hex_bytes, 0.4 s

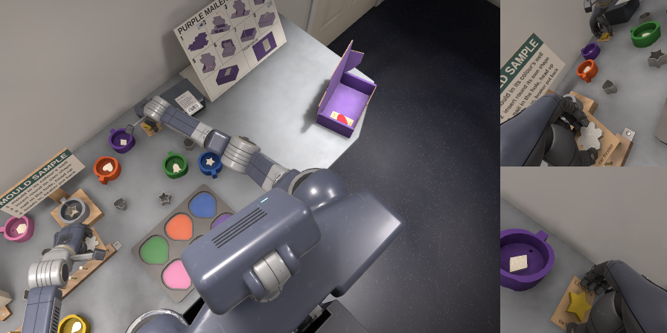R -363 1166 682, 0 100 1, -67 -1 74, 59, tips 15 10 124, 21 84 125, 4 84 125, -12 84 121, -28 86 110. L -466 1070 223, 0 100 1, 25 1 -97, 32, tips 15 -21 124, 21 -68 125, 4 -69 125, -13 -63 121, -27 -65 109. Base. Camera 1183, 0 92 40, 100 -1 0

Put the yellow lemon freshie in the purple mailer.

8008008008008008009A88058987FE7F67658007FF75D7FD801769800800769802800800800800800800D26800800800800800800800800800800800800800800800800800800
